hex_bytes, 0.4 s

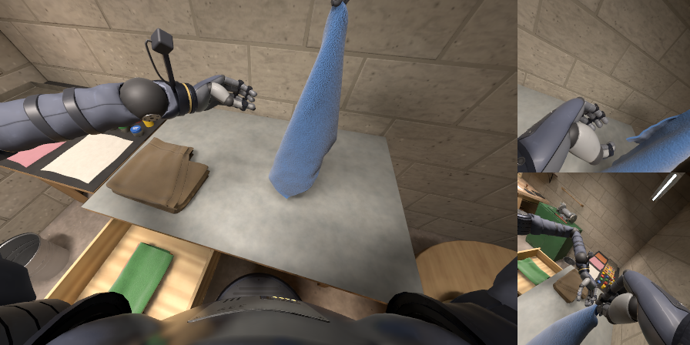R 120 42 355, -31 95 4, -94 -31 13, 0, tips 13 42 124, 21 50 126, 2 49 126, -13 47 122, -27 49 110. L -21 230 399, 93 37 -1, -2 0 -100, 34, tips 15 -23 124, 21 -71 125, 4 -72 125, -13 -72 122, -28 -74 109. Base. Head 0 53. Camera 1366, 0 80 61, 100 0 0

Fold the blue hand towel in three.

800800800800800800FFF8008008008008008008008008008008008008008008008BC7BE9288078CA7F5A5C800800800800800800800800800800800800800800800800800800800800
